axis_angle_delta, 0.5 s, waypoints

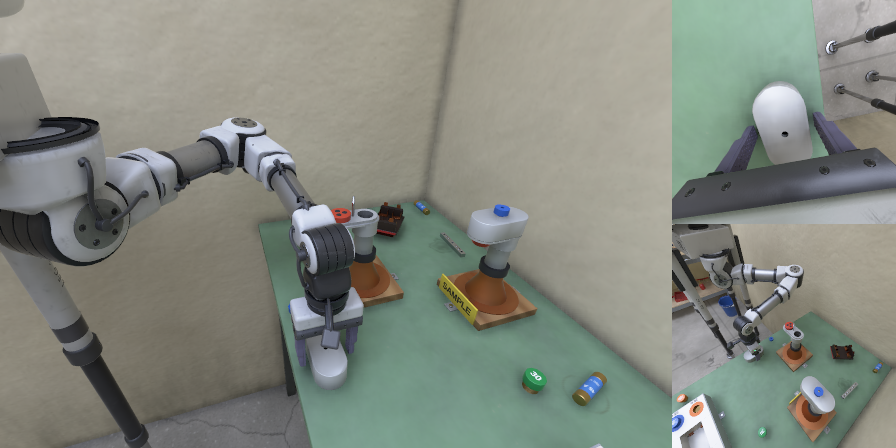R 546 -102 29, 0 0 -100, -99 11 0, 78. Base. Camera 398 -452 519, 36 78 -51, 91 -41 2

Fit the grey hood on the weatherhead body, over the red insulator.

position: -0.1 0.0 -0.6; rotation: -0.10 -0.99 -0.08 0.1
base: 0.0 0.0 0.0
